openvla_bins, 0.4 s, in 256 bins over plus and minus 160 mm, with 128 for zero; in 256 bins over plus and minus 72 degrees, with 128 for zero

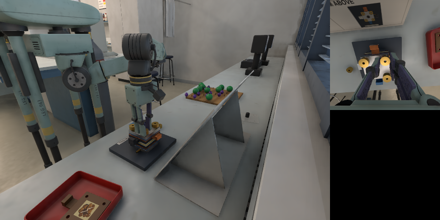R -67 56 535, 2 91 41, -66 32 -68, 25. Base. Camera 386, -1 -91 -42

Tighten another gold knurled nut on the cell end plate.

128 128 128 128 133 131 31 128 128 128
